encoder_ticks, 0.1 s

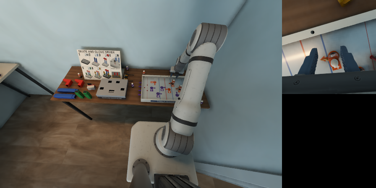R joints 14 45 101 1 20 -4, 650 -141 895, 25 -5 -97, -19 -98 0, 44. Torso joints 567. Base. Head 3 58. Camera -7 153 1584, 53 2 -85, 5 -100 0
2203,2558,3194,2063,2274,2005,44,567,0,0,2048,2078,2706

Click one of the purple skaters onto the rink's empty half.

2166,2596,3116,1880,2295,2375,44,567,0,0,2048,2078,2706
